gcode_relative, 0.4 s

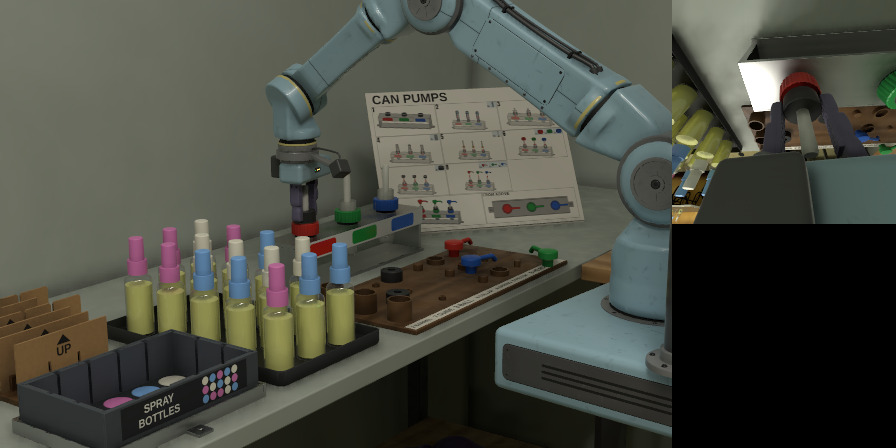R 685 52 904, 1 -1 -100, 25 -97 1, 36. Base. Camera -595 1309 1298, 67 -71 -22, -73 -69 -2

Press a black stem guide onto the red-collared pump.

G91 G1 X-0.5 Y-0.2 Z-4.6 A0.0 B0.0 C0.0 S26.0
